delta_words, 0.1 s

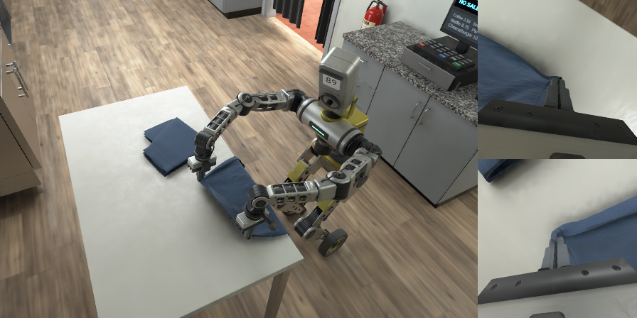R -130 1086 941, -12 99 -8, 82 14 56, 3. L 67 1068 657, -12 99 -8, -82 -14 -56, 2. Base. Camera 1937, 2 72 70, 100 -3 0

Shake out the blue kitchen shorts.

R left 1 tipaway 0 close 3 L right 0 tipaway 0 close 2 B500500500
